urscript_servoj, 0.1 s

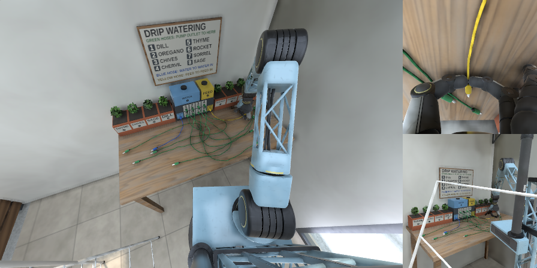R joints 5 45 -7 99 -4 26 -32, 777 -163 804, 15 -14 -98, 90 43 7, 0, tips 0 -16 156, 30 115 165, 0 7 158, -30 111 168. Torso joints 463. Base. Head -2 54. Camera 13 201 1606, 59 -2 -81, -3 -100 0
servoj([0.0944, 0.7917, -0.1191, 1.7342, -0.0625, 0.4483, -0.5594])
rq_move(255)
set_thumb([0.000, -0.016, 0.156])
set_index([0.030, 0.115, 0.165])
set_middle([0.000, 0.007, 0.158])
set_ring([-0.030, 0.111, 0.168])
set_torso([0.463])
set_base([0.000, 0.000, 0.0000])
set_head([-0.0279, 0.9378])

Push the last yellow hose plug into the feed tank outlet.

servoj([0.0935, 0.7885, -0.1184, 1.7382, -0.0645, 0.4513, -0.5616])
set_thumb([0.000, -0.008, 0.153])
set_index([0.030, 0.108, 0.169])
set_middle([0.000, -0.005, 0.151])
set_ring([-0.030, 0.104, 0.173])
set_base([0.000, 0.000, -0.0001])
